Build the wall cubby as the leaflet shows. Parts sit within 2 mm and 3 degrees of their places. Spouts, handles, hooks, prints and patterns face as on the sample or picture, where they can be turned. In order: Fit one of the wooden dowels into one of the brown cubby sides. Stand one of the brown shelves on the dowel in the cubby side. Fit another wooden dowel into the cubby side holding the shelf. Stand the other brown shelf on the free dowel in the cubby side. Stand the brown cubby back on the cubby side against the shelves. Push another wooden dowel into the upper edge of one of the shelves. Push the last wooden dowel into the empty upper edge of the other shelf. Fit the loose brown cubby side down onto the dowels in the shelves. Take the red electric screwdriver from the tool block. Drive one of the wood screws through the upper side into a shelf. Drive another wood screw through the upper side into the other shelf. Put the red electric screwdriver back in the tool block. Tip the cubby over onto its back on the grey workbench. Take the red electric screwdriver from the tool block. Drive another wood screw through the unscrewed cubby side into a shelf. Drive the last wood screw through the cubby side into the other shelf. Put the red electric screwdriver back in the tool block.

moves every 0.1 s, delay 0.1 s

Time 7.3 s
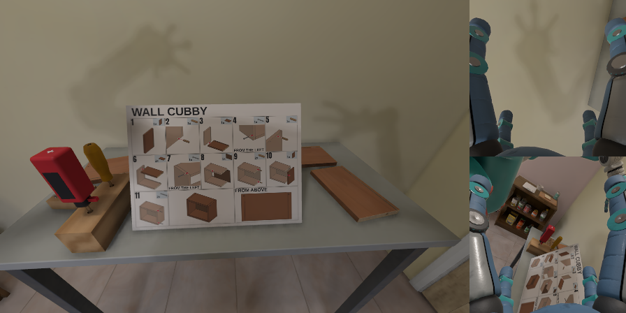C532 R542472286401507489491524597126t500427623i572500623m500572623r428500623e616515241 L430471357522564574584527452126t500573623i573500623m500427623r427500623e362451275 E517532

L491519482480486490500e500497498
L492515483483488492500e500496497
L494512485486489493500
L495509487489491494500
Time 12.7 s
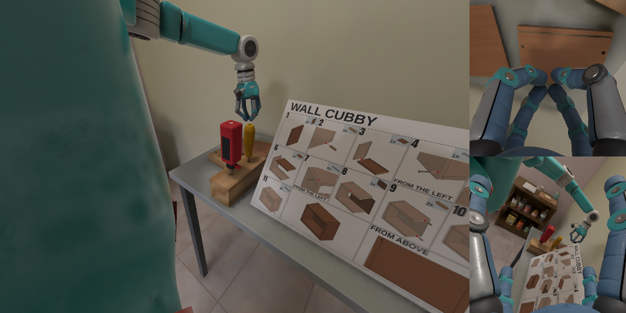C532 R568472243419507558558524578126t500427623i572500623m500572623r428500623e593515160 L510560395509600497405508470020t500517622i516500622m500484623r484500622e445484363 E560533

L476525460503516505500t500501501
L478524461502515505500
L482519469502513504500
L486513478501509503500
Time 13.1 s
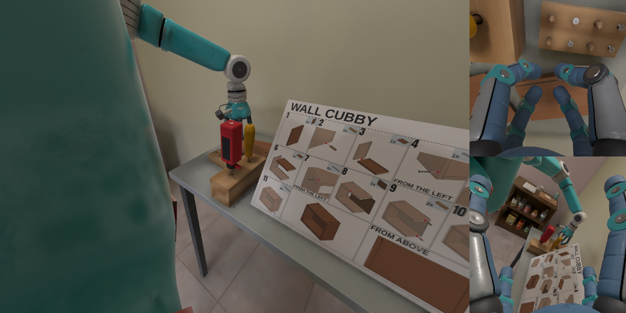C532 R568472243419507558558524578126t500427623i572500623m500572623r428500623e593515160 L501569381502600499401502490022t500518623i518500623m500482623r482500623e437483361 E560533

L493506488500505502500
hold
L500499499500500500500
hold
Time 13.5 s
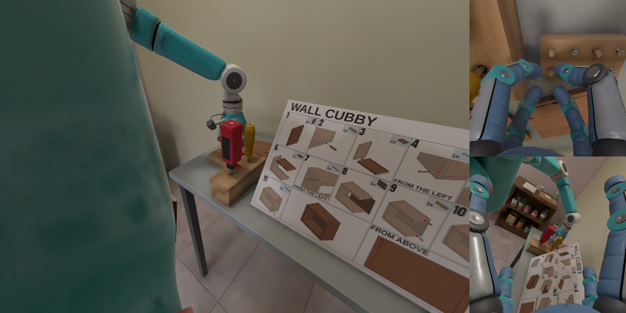C532 R568472243419507559558524578126t500427623i572500623m500572623r428500623e593515160 L498572376500600500400500497023t500518623i518500623m500482623r482500623e436484361 E560533

hold
hold
hold
L499498500
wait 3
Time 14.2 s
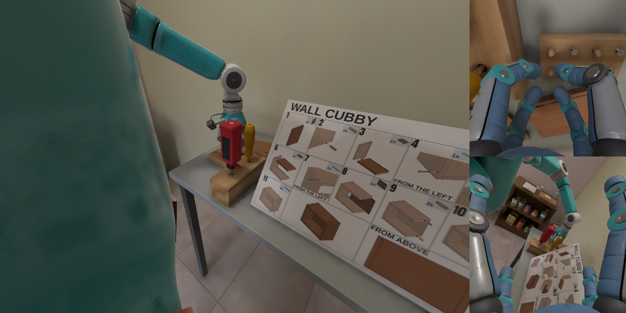C532 R568472243419507559558524578126t500427623i572500623m500572623r428500623e593515160 L498572377500600500400500496023t500518623i518500623m500482623r482500623e436483361 E560533

L495508497
L491517495
L491520496
L495518498
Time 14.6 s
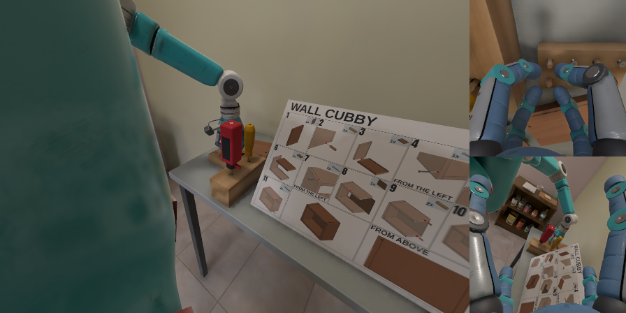C532 R568472243419507559558524578126t500427623i572500623m500572623r428500623e593515160 L496578375500600500400500496023t500518623i518500623m500482623r482500623e436486361 E560533

L498516499
L499514499
L499508500
hold
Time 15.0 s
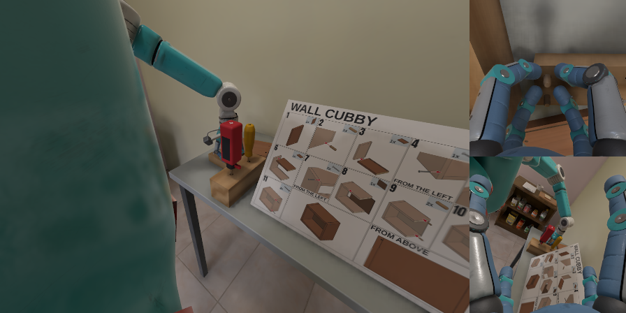C532 R568472243419507559558524578126t500427623i572500623m500572623r428500623e593515160 L495584375500600500400500496023t500518623i518500623m500482623r482500623e437490360 E560533

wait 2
Lt500494500i495500500m500505500r505500500
hold
Lt500494500i495500500m500505500r505500500
Lt500494500i495500500m500506500r505500500
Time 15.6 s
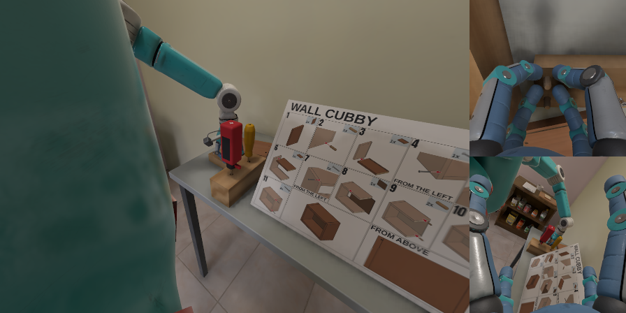C532 R568472243419507559558524578126t500427623i572500623m500572623r428500623e593515160 L495584375500600500400500496013t500513623i514500623m500486623r486500623e437490360 E560533

Lt500495500i495500500m500505500r505500500
Lt500494500i495500500m500506500r505500500
Lt500494500i494500500m500506500r506500500
Lt500499499i494500499m500501499r501500499
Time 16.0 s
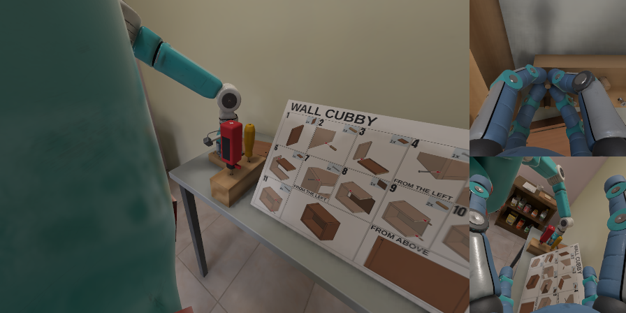C532 R568472243419507559558524578126t500427623i572500623m500572623r428500623e593515160 L495584375500600500400500496005t500508624i510500624m500490624r490500624e437490360 E560533

Lt500497499i498500499m500504498r503500499
Lt500487492i484500490m500520488r518500489
Lt500477484i472500477m500532475r531500476
Lt500471476i464500465m500539463r538500464
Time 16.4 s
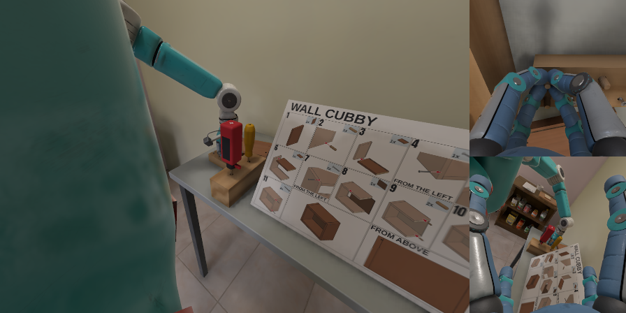C532 R568472243419507559558524578126t500427623i572500623m500572623r428500623e593515160 L495584375500600500400500496003t500507624i507500623m500491624r491500624e437490360 E560533

Lt500473477i466500467r537500465
Lt500474479i467500469
Li468500470m500538464
hold
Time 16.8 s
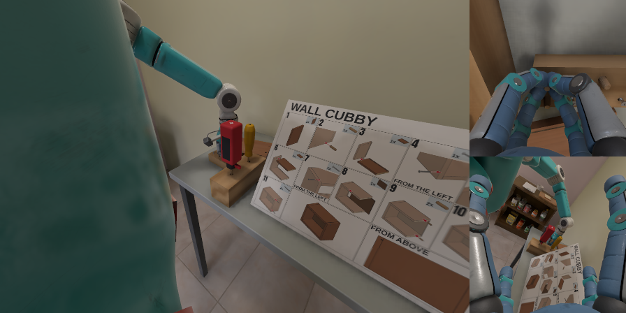C532 R568472243419507559558524578126t500427623i572500623m500572623r428500623e593515160 L495584375500600500400500496001t500505622i506500622m500491624r492500623e437490360 E560533

hold
hold
hold
hold
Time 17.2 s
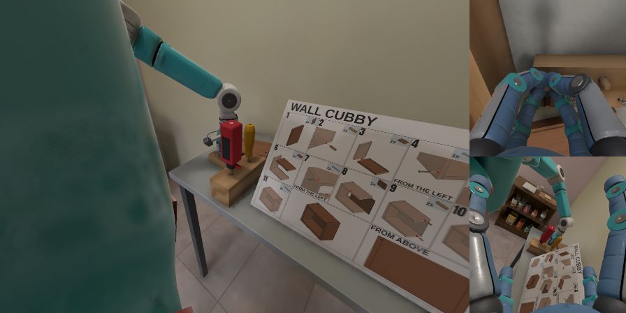C532 R568472243419507559558524578126t500427623i572500623m500572623r428500623e593515160 L495584375500600500400500496001t500505623i506500622m500491624r492500623e437490360 E560533

hold
hold
hold
hold
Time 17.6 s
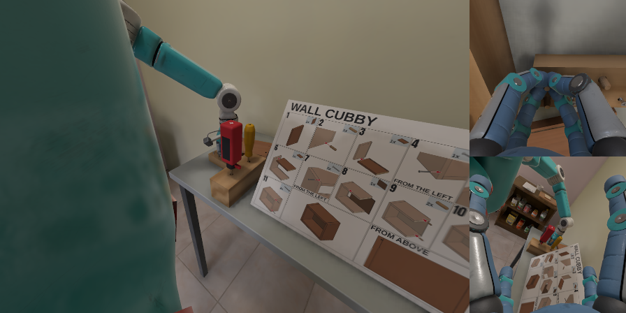C532 R568472243419507559558524578126t500427623i572500623m500572623r428500623e593515160 L495584375500600500400500496001t500505623i505500622m500491624r492500623e437490360 E560533

Li468499471m499539464r537499465
hold
L500498500t499475480i468499471m499539463r537499465
L500488500
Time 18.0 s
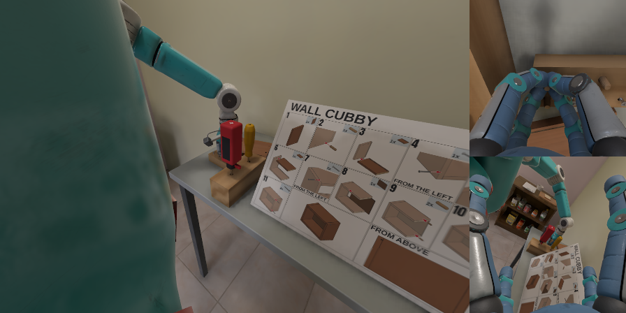C532 R568472243419507559558524578126t500427623i572500623m500572623r428500623e593515160 L495584375500600500400500496001t500505623i506500622m500491624r492500623e437490360 E560533

L499475499t499475480i468499471m499539463r537499465
L499462499t499475480i468499471m499539463r537499465
L500454500t499475480i468499471m499539463r537499465
L500448500t499475480i468498471m499539463r537499465
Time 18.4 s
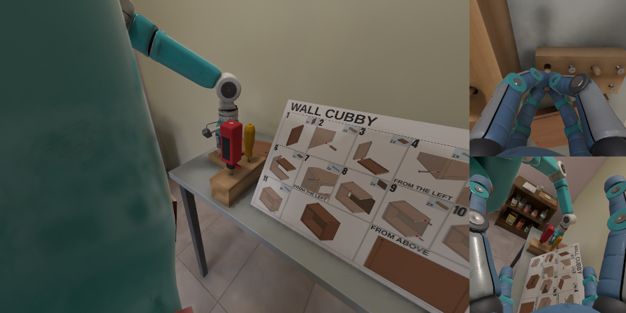C532 R568472243419507559558524578126t500427623i572500623m500572623r428500623e593515160 L495572375500600500400500496001t500505623i506500622m500491624r492500623e433481361 E560533

L500445499t499475480i468498471m499539463r537499465
L499444499t499475480i468498471m499539462r537498464
L500444499t499475480i468498471m498539462r537498464
L500445500t499475480i468498471m498539462r537498464
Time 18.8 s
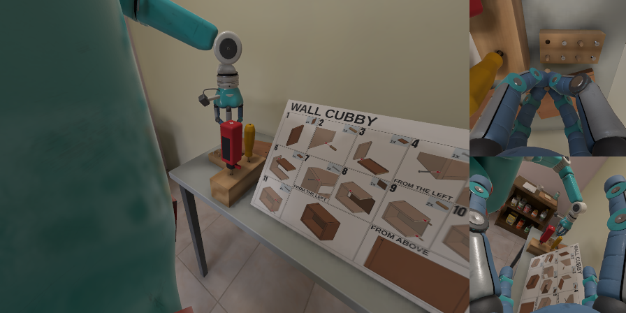C532 R568472243419507558558524578126t500427623i572500623m500572623r428500623e593515160 L495549375500600500400500496001t500505623i506500622m500491624r492500623e429467359 E560533

L500445500t499475480i468498471m498539462r537498464
L499444500t499475480i468498471m498539462r537498464
L499444499t499475480i468498471m498539462r537498464
L504449494499502497500t499476480i468498471m498539462r537498464
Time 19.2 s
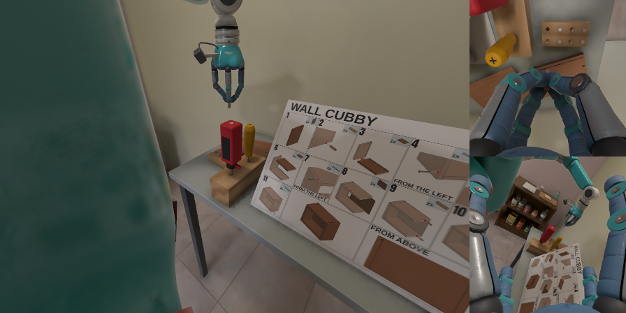C532 R568472243419507558558524578126t500427623i572500623m500572623r428500623e593515160 L495522375500600500400500497001t500505623i506500622m500491624r492500623e426456356 E560533

L510456487499504494500t499476481i468498472m498539462r537498464
L517472479498506490500t499475481i468498472m498539462r537498464
L524488472498508486500t499476481i469498472m498539462r537498464
L527497469498510484500t499476481i469498472m498539462r537498464
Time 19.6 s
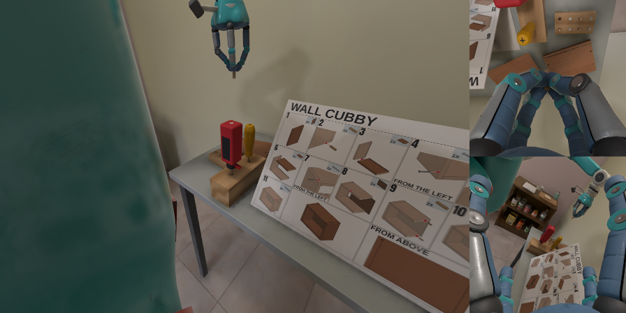C532 R568472243419507559558524578126t500427623i572500623m500572623r428500623e593515160 L501510368512599498401512503001t500505623i506500622m500491624r492500623e424451354 E560533

L527500469497510484500t499476481i468498472m498539462r537498464
L527500469497510484500t499476481i469498472m498539462r537498463
L527499468497510483500t499476481i469497472m498539462r537498463
L527499468498510483500t499476481i469497472m498539461r537498463
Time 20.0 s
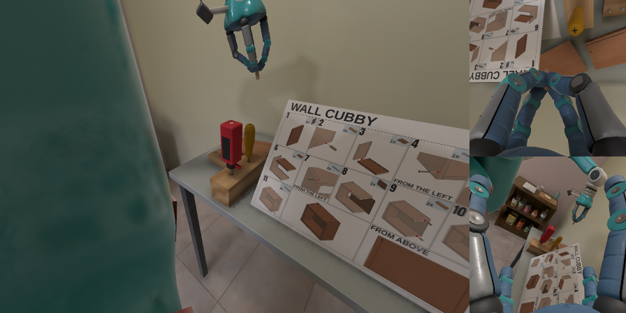C532 R568472243419507559558524578126t500427623i572500623m500572623r428500623e593515160 L514510354534594491408535517001t500505623i506500622m500491624r492500623e424451354 E560533

L526499470498509484500t499476481i469497472m498539461r537498463
L522499475498508487500t499476481i469497472m498539461r537498463
L516499481498506490500t499476481i469497472m498539461r537498463e505503503
L509499489499504494500t499476481i469497472m498539461r537498463e503501502
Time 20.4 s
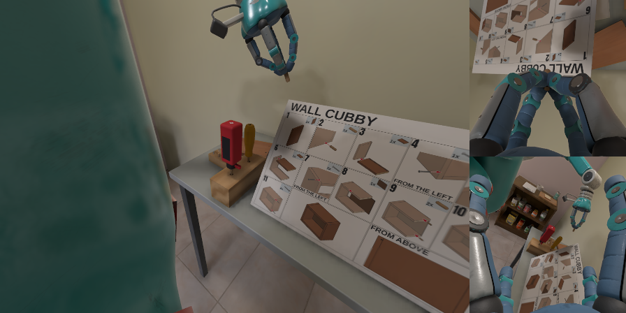C532 R568472243419507559558524578126t500427623i572500623m500572623r428500623e593515160 L525510341552583481421556527001t500505623i506500622m500491624r492500623e426454355 E560533

Lt499476481i469497473m498539461r537498463
L499500499t499476481i469497473m498539461r537498463
Lt499476481i469497473m498539461r537498463
Lt499476482i469497473m498539461r537498463
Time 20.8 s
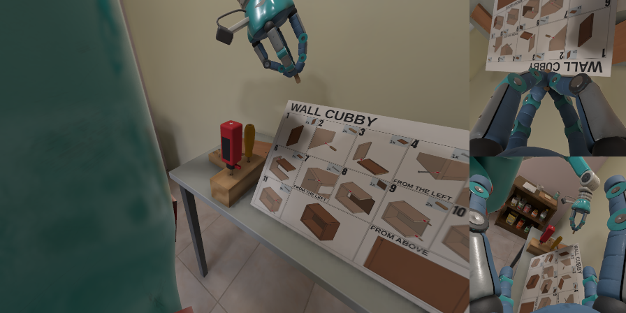C532 R568472243419507559558524578126t500427623i572500623m500572623r428500623e593515160 L526510340554582481423557528001t500505623i506500622m500491624r492500623e426454356 E560533

R500502499e500504500 L499502500t499476482i469497473m498539461r537498463e500505500
R499509499e500511501 L499509500t499476482i469497473m498539461r537497463e500514501
R499517500e499519501 L499518500t499476481i469497473m498539460r537497463e500522501
R499523500e498524500 L500523500t499476481i469497473m498539460r537497463e500526502
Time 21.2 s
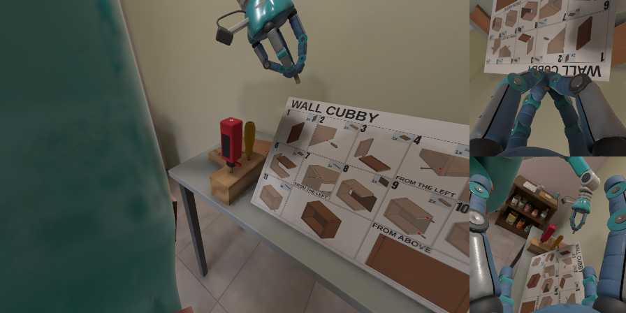C532 R568472243419507559558524578126t500427623i572500623m500572623r428500623e593515160 L526511341554582481423557528001t500505623i506500622m500491624r492500623e426456356 E560533

R500524500e498524499 L500524500t499476482i470497474m498539461r537497463e500527501
R500521499e499522500 L499521499t499476482i470497474m498539461r537497464e500525501
R499518499e500520500 L499518499t499477482i470497474m498539461r537497463e500522500
R499518500e500520500 L499518499t499477482i470497474m498539461r537497463e500522500
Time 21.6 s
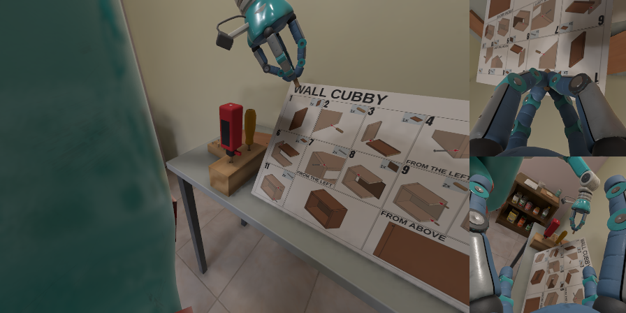C532 R568474243419507558558524578126t500427623i572500623m500572623r428500623e592516160 L526512340554582481423557528001t500505623i506500622m500491624r492500623e426458357 E560533

R499517500e501519501 L500516500t499477482i470497474m498539460r537497463e499523500
R499511499e503516502 L499511500t499477482i470497474m498540460r537497463e499521500
R499503499 L499504500t499477482i470497474m498540460r537497463e499512500
Lt499477482i470497474m498540460r537497463
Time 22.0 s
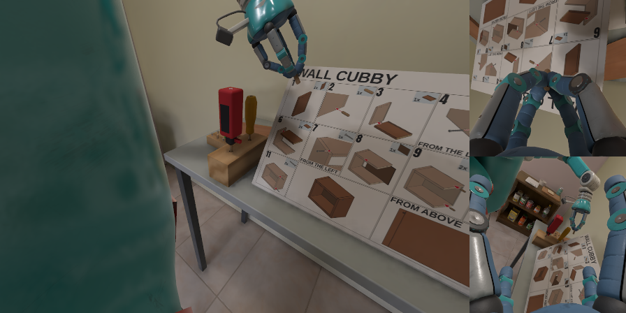C532 R568471243419507559558524578126t500427623i572500623m500572623r428500623e593515161 L526510341554582481423557528001t500505623i506500622m500491624r492500623e426458356 E560533

Lt498477482i470496474m498540460r537497463
Lt498477482i470496474m498540460r537497463
R500500500 Lt498477482i470496474m498540460r537497463
L498498503500499501500t498477483i470496475m498540460r537497464
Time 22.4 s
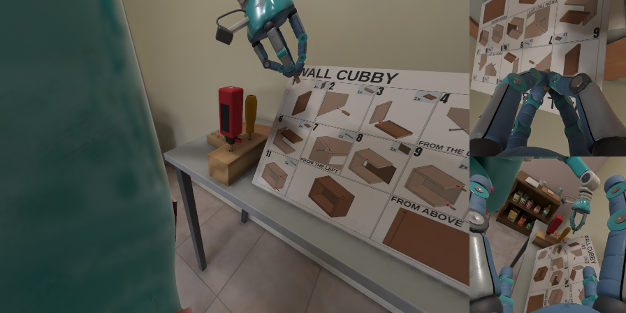C532 R568472243419507559558524578126t500427623i572500623m500572623r428500623e593515161 L526510341554582481423557528001t500505623i506500622m500491624r492500623e426459357 E560533

L493494513499495503500t498477483i470496475m497540460r537497464
L488491526499491506500t498477483i470496475m497540460r537497463
L484490537499488509500t498477483i470496475m497540460r537497463
L482491543499486511500t498477483i471496475m497540460r537497463
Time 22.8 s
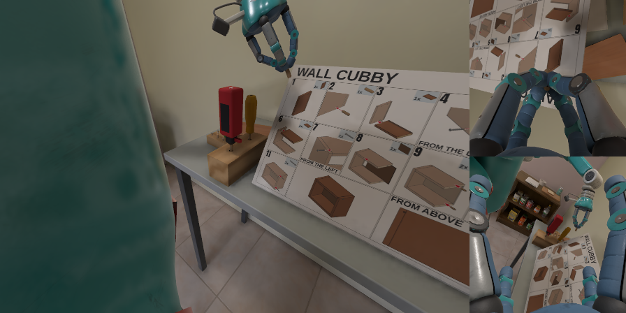C532 R568472243419507559558524578126t500427623i572500623m500572623r428500623e593515161 L522507351549586486416551518001t500505623i506500622m500491624r492500623e424454355 E560533

L480498545499485511500t498477483i471496475m497540460r537497463
L480506545499485511500t498477483i471496476m497540460r537497463
L480514545499485511500t498477483i471496476m497540460r537497463
L481520544499485511500t498477483i471496476m497540460r537497463
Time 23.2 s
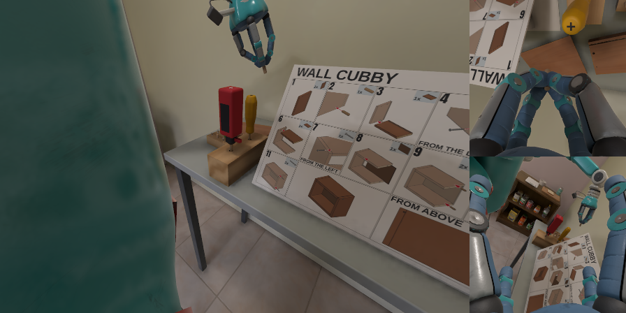C532 R568472243419507559558524578126t500427623i572500623m500572623r428500623e593515161 L513510371536593494407536497001t500505623i506500622m500491624r492500623e425455355 E560533

L482526542500486511500t498477482i471496475m497540459r537497462
L483529540500487510500t498477483i471496475m497540459r537497462
L484532537500487509500t498478483i471496476m497540459r537497463
L484535536499488509500t498478483i471496476m497540459r537497463
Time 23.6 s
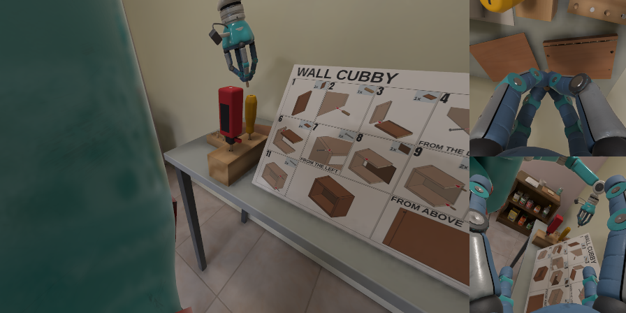C532 R568472243419507559558524578126t500427623i572500623m500572623r428500623e593515161 L505525391520598499405520475001t500505623i506500622m500491624r492500623e429465359 E560533

L485537534499489509500t498478483i471496476m497540459r537497463
L486540531500489508500t498478483i471496476m497540459r537497463
L487541529500490507500t498478483i471496476m497540459r537497463
L488542528500491507500t498478483i471496476m497540459r537497463
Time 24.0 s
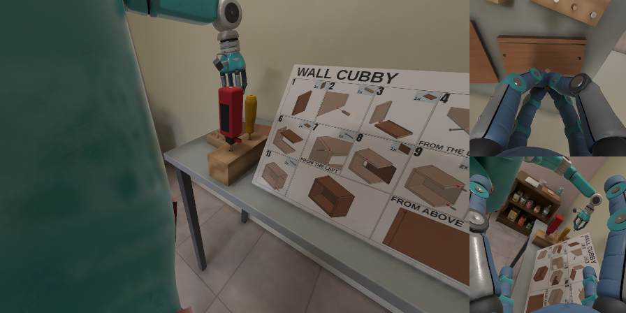C532 R568472243419507559558524578126t500427623i572500623m500572623r428500623e593515161 L499543405509600499409508460001t500505623i506500622m500491624r492500623e436477362 E560533

L489542527500491507500t498478483i471496476m497540459r537497463
L490539524500492506500t498478484i471496476m497540459r537497463
L491531518500493505500t498478484i471496476m497540459r537497463
L493520513501495503500t498478484i471495477m497540459r537496463
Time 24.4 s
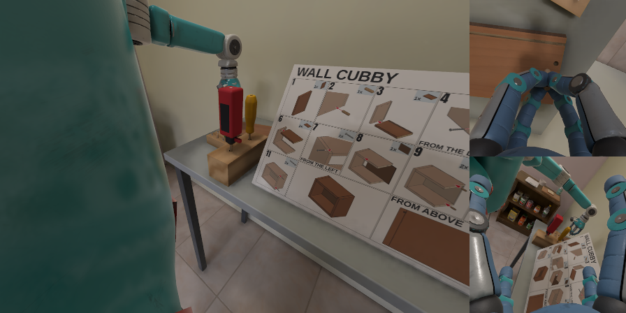C532 R568472243419507559558524577126t500427623i572500623m500572623r428500623e593515160 L495557414501600499413500451001t500505623i506500622m500491624r492500623e446489362 E560533

L496509507501498501500t498478484i471495477m497540459r537496463
Lt498478484i471495477m497540459r537496463
Lt498478484i471495476m497540459r537496462
Lt498478484i471495476m497540459r537496462
L500498499500500501500t498478483i471495476m497540458r537496462
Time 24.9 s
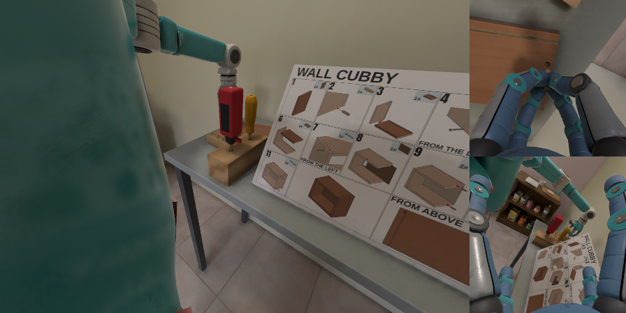C532 R568472243419507559558524578126t500427623i572500623m500572623r428500623e593515161 L495560416500600500414500449001t500505623i506500622m500491624r492500623e448490362 E560533

L500499499500500503500t498478484i471495476m497540458r537496463
L500500499501500506500t498478484i471495476m497540458r537496463
L500500499501500507500t498478484i471495476m497540458r537496463
L501500498501500507500t498478484i471495476m497540458r537496463
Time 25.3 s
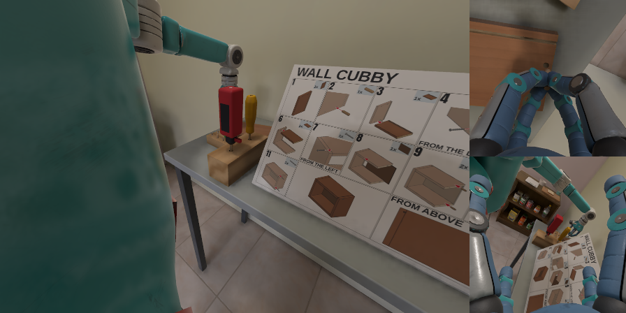C532 R568472243419507559558524578126t500427623i572500623m500572623r428500623e593515161 L495560415494600501414495449001t500505623i506500622m500491624r492500623e451490362 E560533

L501500498501500506500t498478484i471495476m497540458r537496463
L500500499501500506500t498478484i471495476m497540458r537496462
L500500499501500507500t498478484i471495476m497540458r537496462
L500500499501500507500t498478484i471495477m497540458r537496463
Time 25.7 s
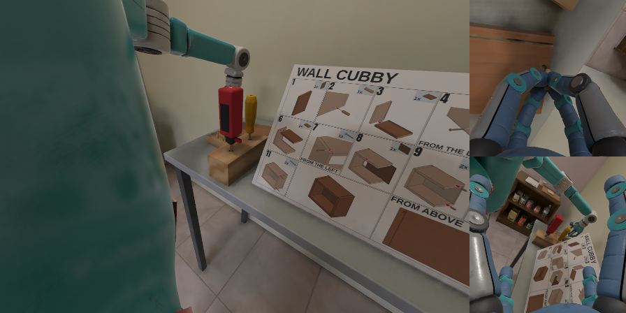C532 R568472243419507559558524578126t500427623i572500623m500572623r428500623e593515161 L495561415483598502415486449001t500505623i506500622m500491624r492500623e456491362 E560533

L500500499501500506500t498478484i471495477m497540458r537496463
L501500499501500505500t498478484i471495477m497540458r537496463
Lt498479484i472495476m497540458r537496462
L500498499500500501500t498479484i472495476m497540458r537496462
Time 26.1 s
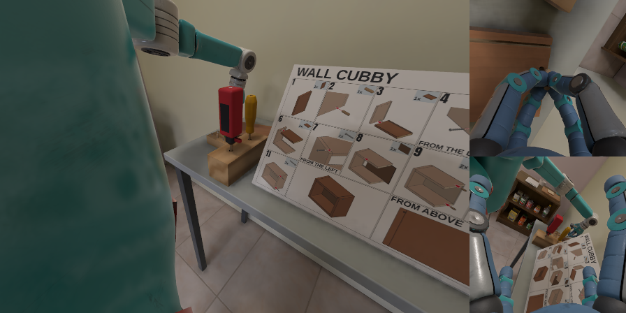C532 R568472243419507559558524578126t500427623i572500623m500572623r428500623e593515161 L495562415476597503416481449001t500505623i506500622m500491624r492500623e459492362 E560533

Lt498479485i472495477m497540458r537496463
Lt498479484i472495477m497540458r537496463
L499500500t498479484i472495477m497540458r537496463
L499503500t498479485i472495478m497540458r537496463
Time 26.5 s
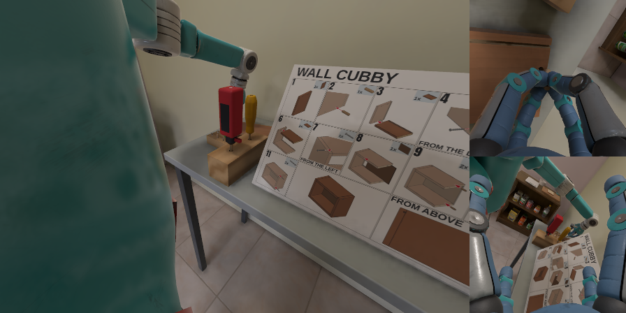C532 R568472243419507559558524578126t500427623i572500623m500572623r428500623e593515161 L495562415475597503416480449001t500505623i506500622m500491624r492500623e459492362 E560533

L498505500t498479485i472495478m497540458r537496463
L498506500t498479485i472495478m497540458r537496463
L499505500t498479485i472495477m497540458r537496463
L499505500t498479484i472495477m497540457r537496462
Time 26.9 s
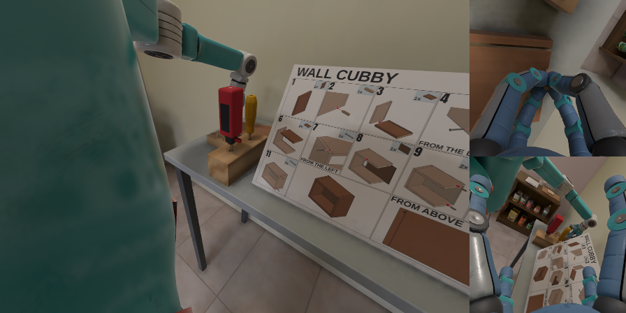C532 R568472243419507559558524578126t500427623i572500623m500572623r428500623e593515161 L494564415475597503416480449001t500505623i506500622m500491624r492500623e460493362 E560533

L499504500t498479485i472495477m497540458r537496463
Lt498479485i472494478m497540458r537496463
Lt498479485i472494478m497540458r537496463
Lt498479485i472494478m497540458r537496463
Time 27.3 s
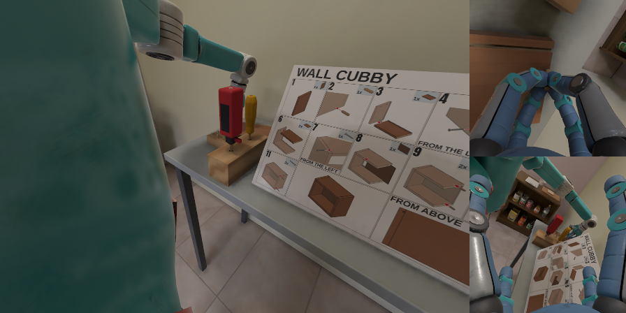C532 R568472243419507559558524578126t500427623i572500623m500572623r428500623e593515161 L495565415476597503416481449001t500505623i506500622m500491623r492500623e461494362 E560533

Lt498479485i472494478m497540458r537496463
L499505499t498479485i472494478m497540458r537496463
L499507499t498479485i472494478m497540458r537496463
L499510499t498479485i472494478m497540458r537496463
L498513499t498479485i472494478m497540458r537496463
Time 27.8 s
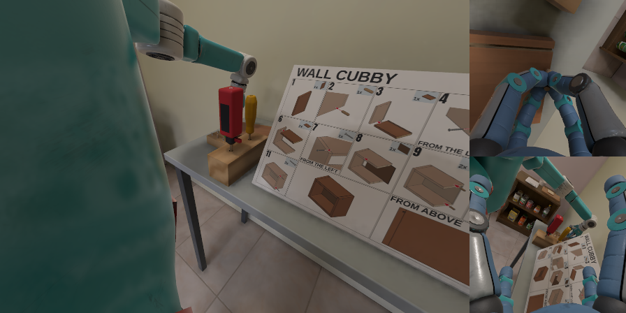C532 R568472243419507559558524578126t500427623i572500623m500572623r428500623e593515161 L495565415476597504416481449001t500505623i506500622m500491623r492500623e461494362 E560533

L498515499t500474478i466500467m500538465r536500467
L497518499
L496519499
L495517499t500476480i468500469m500540462
